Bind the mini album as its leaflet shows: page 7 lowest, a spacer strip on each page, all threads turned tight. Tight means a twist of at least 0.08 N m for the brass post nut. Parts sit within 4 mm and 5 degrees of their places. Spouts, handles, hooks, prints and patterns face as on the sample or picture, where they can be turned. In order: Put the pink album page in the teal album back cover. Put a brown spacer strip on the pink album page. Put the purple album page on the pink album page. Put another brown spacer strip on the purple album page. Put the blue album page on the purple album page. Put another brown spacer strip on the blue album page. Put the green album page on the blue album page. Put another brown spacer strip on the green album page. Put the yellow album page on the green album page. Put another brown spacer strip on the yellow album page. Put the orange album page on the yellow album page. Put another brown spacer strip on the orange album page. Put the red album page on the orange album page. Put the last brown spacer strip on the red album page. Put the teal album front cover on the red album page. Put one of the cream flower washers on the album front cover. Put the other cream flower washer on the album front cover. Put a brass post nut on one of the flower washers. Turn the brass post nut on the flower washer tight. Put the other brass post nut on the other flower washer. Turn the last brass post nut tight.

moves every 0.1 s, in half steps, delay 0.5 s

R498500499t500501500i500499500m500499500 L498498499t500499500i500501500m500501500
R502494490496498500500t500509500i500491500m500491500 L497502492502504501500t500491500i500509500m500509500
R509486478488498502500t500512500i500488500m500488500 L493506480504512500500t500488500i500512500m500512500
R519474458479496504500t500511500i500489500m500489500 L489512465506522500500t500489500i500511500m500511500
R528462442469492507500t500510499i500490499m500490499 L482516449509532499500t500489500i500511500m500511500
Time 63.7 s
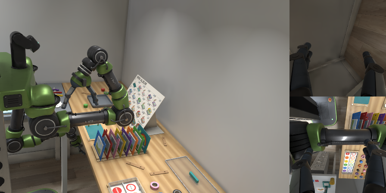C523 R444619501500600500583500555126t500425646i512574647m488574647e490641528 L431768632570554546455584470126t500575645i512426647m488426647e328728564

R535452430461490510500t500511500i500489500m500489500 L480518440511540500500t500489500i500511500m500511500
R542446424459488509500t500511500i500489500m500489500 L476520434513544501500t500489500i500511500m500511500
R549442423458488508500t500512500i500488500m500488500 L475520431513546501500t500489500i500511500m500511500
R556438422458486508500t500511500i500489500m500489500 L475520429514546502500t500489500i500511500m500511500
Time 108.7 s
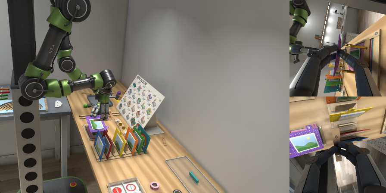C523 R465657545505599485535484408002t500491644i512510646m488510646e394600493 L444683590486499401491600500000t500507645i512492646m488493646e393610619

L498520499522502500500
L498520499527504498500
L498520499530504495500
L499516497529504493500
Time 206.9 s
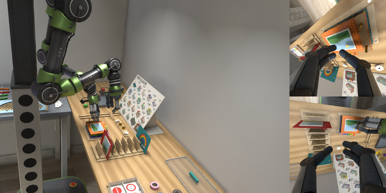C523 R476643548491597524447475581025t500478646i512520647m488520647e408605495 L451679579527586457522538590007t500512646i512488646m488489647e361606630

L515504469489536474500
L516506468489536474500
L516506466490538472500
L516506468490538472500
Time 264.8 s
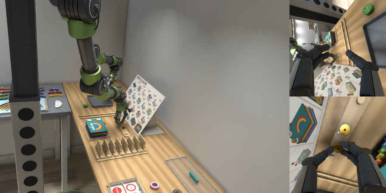C523 R486693603499600500442500419014t500482645i512514647m488513646e455599514 L452665663480550416504586551040t500529646i512472647m488472647e425589630

R370480468500466500500t500515494
R370480468499466502500t500514494m500490496
R372482469499466502500
R376482470499466502500
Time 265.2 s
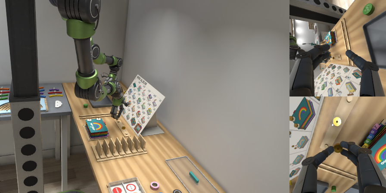C523 R477683601500600500449500414014t500482645i512514647m488513646e450602504 L452665663480550416504586551040t500529646i512472647m488472647e425589630

R387486470499468502500
R412496477500476500500
R442508484500484500500
R469512491
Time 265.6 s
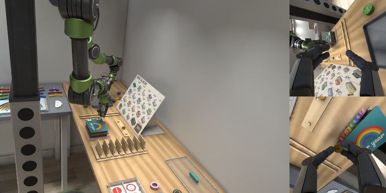C523 R456680596501600500468500405014t500483645i512514647m488513646e446604495 L452665663480550416504586551040t500529646i512472647m488472647e425588630

Rt500509497i500490496m500493497
R496502498501498503500
R499500497
hold
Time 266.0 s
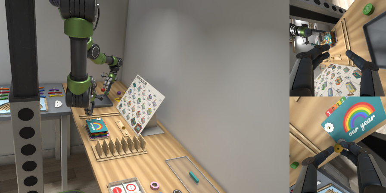C523 R436677591501600500486500401013t500483644i512515647m488513646e444605490 L452665663480550416504586551040t500529646i512472647m488472647e425588630

hold
R509500493
R519504491
R526506489500502500500
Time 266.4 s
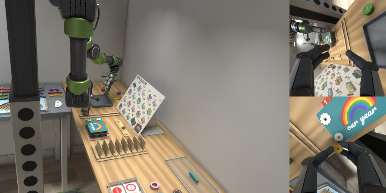C523 R432679590501600500489500401014t500483645i512515647m488513646e444605490 L452665663480550416504586551040t500529646i512472647m488472647e426588630

R524506490
R516508494
R507512494501500498500
R502514496
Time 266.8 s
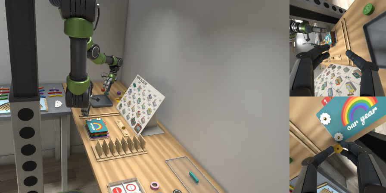C523 R433679590500600500490500401014t500483645i512515647m488513646e444605489 L452665663480550416504586551040t500529646i512472647m488472647e425588630

R499514497
R499512497
R499512497
hold
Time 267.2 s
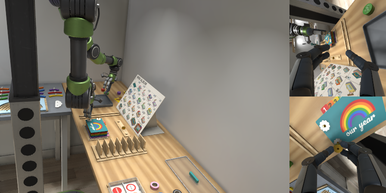C523 R437680589500600500489500401014t500483645i512515647m488513646e444605488 L452665663480550416504586551040t500529646i512472647m488472647e425588630

R499504497
hold
hold
hold
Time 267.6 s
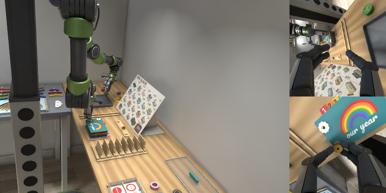C523 R437683589500600500489500401014t500483645i512515647m488513646e444605488 L452665663480550416504586551040t500529646i512472647m488472647e425588630

R499500497500536500500
R501500498500572500500
R501500498500604500500t500511496i500490497
R501500498503620499500t500513495i500489496
R501500498503630499500t500514495i500488496m500491497
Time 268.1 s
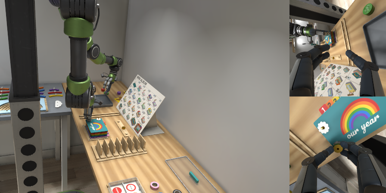C523 R437684589500600500489500401014t500483645i512514647m488513646e444605488 L452665663480550416504586551040t500529646i512472647m488472647e425588630

R501500498503634499500t500515494i500487495
R503498499501636498500
R501498498501636498500
R501498498501638498500
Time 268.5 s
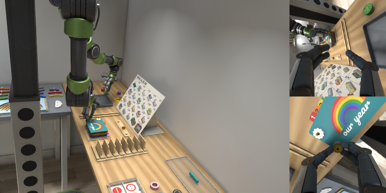C523 R437684589500600499451499413014t500482645i512514647m488513646e443605491 L452665663480550416504586551040t500529646i512472647m488472647e425588630

R501500498501638498500
R501498498500636500500
R502498496500636500500
R502498496499636502500
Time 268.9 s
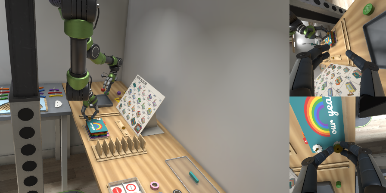C523 R438684589499600500404499473014t500483645i512514647m488513646e440603502 L452665663480550416504586551040t500529646i512472647m488472647e425588630

R502500496499636502500
R500500496499636502500
R500500496499636502500
R500500496499638502500
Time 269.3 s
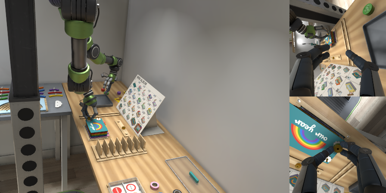C523 R438684589500600501414499551013t500483645i512514647m488512646e438598516 L452665663480550416504586551040t500529646i512472647m488472647e425588630

R500500496499638502500
R498500495499638502500
R498500495502638501500
R497500497502638501500
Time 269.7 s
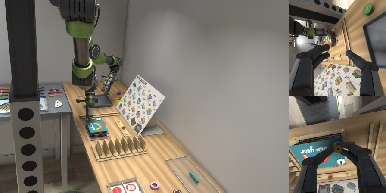C523 R438684588500600501476499597013t500483645i512514647m488512646e440594525 L452665663480550416504586551040t500529646i512472647m488472647e425588630

R497500497502638501500
R497500497503638503500
R497500497504638502500
R499500497504638502500
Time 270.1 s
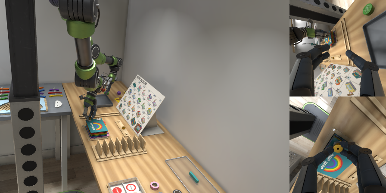C523 R438684588501600500561500579013t500483645i512514647m488512646e446596522 L452665663480550416504586551040t500529646i512472647m488472647e425589630

R499500497504638502500
R499500497504638502500
R498500499504638500500
R498500499504632500500
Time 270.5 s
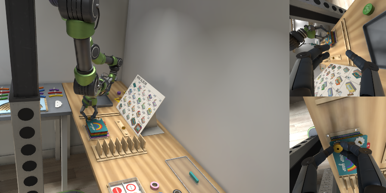C523 R437684588501600499598499521013t500483645i512514647m488512646e447600512 L452665663480550416504586551040t500529646i512472647m488472647e425589630

R498500499504622500500
R500500500504608500500t500512495i500489496m500493497
R500500500504576500500t500505499i500496499m500497499
Rt500499500i500501500m500501500
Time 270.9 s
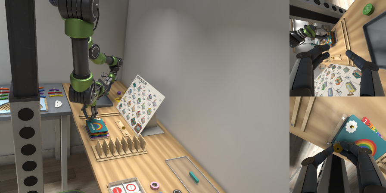C523 R437684588501600498583499445013t500482645i512514647m488512646e446604498 L452665663480550416504586551040t500529646i512472647m488472647e425588630

Rt500498500i500502500m500502500
Rt500497500i500503500m500503500
Rt500497500i500504500m500504500
Rt500494500i500508500m500509500
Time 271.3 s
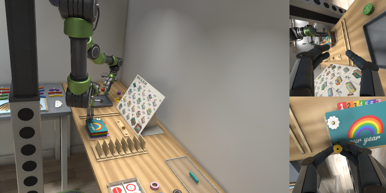C523 R437684588500600498529498404014t500482645i512514646m488512646e445605490 L452665663480550416504586551040t500529646i512472647m488472647e425588630

Rt500496500
Rt500499501i500504500
Rm500503501
R499498497502498501500t500501500
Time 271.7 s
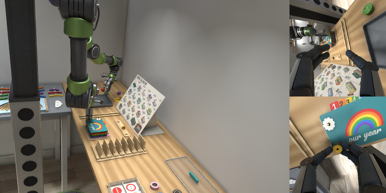C523 R437684588500600499518499402019t500479645i512516647m488514646e445605489 L452665663480550416504586551040t500529646i512472647m488472647e426588630

R499498497500472500500
R500500496500440500500
R499500497500412500500
R496498498502390501500
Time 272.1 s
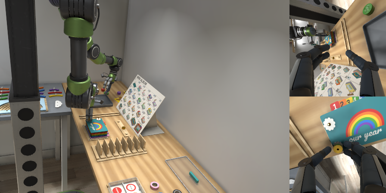C523 R437684589500600499518499402030t500475645i512523647m488522646e445605488 L452665663480550416504586551040t500529646i512472647m488472647e425588630

R497496501502374501500
R498498499501364503500
R498496499501362503500
R498496499499362502500
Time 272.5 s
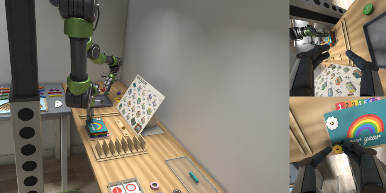C523 R437685588501600499537499407030t500476645i512523647m488523647e445605489 L452665663480550416504586551040t500529646i512472647m488472647e425588630

R499496497499362502500
R501498498499362502500
R500498496497362501500
R499498497498362499500
